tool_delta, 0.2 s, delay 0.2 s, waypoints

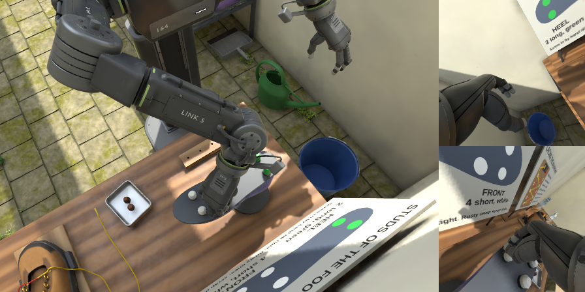R -15 669 182, 0 100 -1, -59 0 -81, 0, tips 20 42 100, 18 47 105, 6 47 104, -8 35 47, -18 35 43. L 226 578 500, 0 100 0, -76 0 65, 53, tips 13 -7 104, 20 -72 106, 5 -72 105, -8 -34 55, -18 -33 50. Base. Camera 864, -3 90 44, 100 4 0

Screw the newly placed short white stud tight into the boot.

R498496499500499502528t490474505i501510500m500510501r500499505l501498505 L499501499500500500499t500500500i500500500m500500500r500500499l500500500 B500500500
